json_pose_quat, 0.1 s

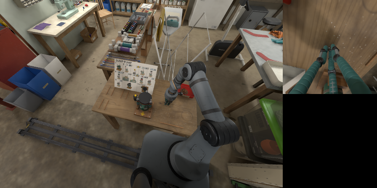R 520 63 21, 0 0 -100, -46 -89 0, 15. Base. Head 15 57. Camera 8 186 914, 52 14 -84, 25 -97 0
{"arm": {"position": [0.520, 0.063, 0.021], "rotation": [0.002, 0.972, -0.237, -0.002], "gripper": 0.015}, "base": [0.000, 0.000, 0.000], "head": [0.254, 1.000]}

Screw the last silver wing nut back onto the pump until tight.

{"arm": {"position": [0.518, 0.065, 0.046], "rotation": [0.002, 0.973, -0.233, -0.002], "gripper": 0.001}}
